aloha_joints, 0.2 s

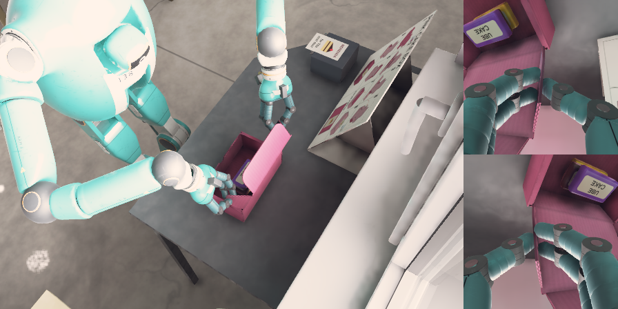R joints 58 54 -36 97 71 -77 -68, 558 -183 164, 30 33 -90, -41 89 19, 0, tips 0 -13 144, 12 2 144, -12 3 145. L joints 80 47 -64 90 77 -65 -56, 569 57 163, 26 -34 -90, 46 87 -20, 0, tips 0 7 144, 12 -7 146, -12 -10 145. Torso joints 467. Base. Camera 916 -529 1185, -35 38 -86, 84 53 -11
[1.404, 0.814, -1.115, 1.577, 1.341, -1.129, -0.978, 0.00, 0.000, 0.007, 0.144, 0.012, -0.007, 0.146, -0.012, -0.010, 0.145, 1.020, 0.935, -0.624, 1.696, 1.241, -1.348, -1.189, 0.00, 0.000, -0.013, 0.144, 0.012, 0.002, 0.144, -0.012, 0.003, 0.145, 0.467, 0.000, 0.000, 0.000]

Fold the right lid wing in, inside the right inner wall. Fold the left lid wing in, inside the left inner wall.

[1.372, 0.824, -1.159, 1.801, 1.014, -1.122, -0.551, 0.00, 0.000, -0.004, 0.138, 0.012, 0.003, 0.141, -0.012, -0.004, 0.142, 0.920, 0.951, -0.634, 1.938, 0.980, -1.286, -0.852, 0.00, 0.000, -0.002, 0.139, 0.012, -0.007, 0.140, -0.012, -0.004, 0.142, 0.467, 0.000, 0.000, 0.000]
